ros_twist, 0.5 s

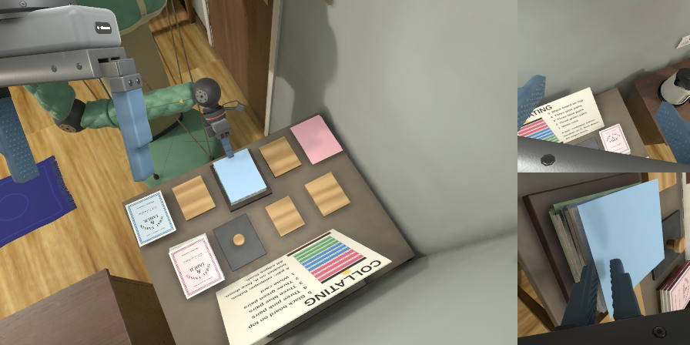R 537 41 879, 68 -17 -71, 69 -18 70, 14. L 760 -241 1591, 62 -38 -69, -67 -71 -21, 110. Base. Camera 946 -195 1859, -28 25 -93, 64 77 2

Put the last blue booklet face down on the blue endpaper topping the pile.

right_twist: {linear: {x: -0.020, y: 0.006, z: 0.045}, angular: {x: -0.02, y: -0.07, z: 0.00}}
right_gripper: {position: 0.014}
left_twist: {linear: {x: 0.000, y: 0.000, z: 0.000}, angular: {x: 0.00, y: 0.00, z: 0.00}}
left_gripper: {position: 0.110}
cmd_vel: {linear: {x: 0.000, y: 0.000}, angular: {z: 0.000}}
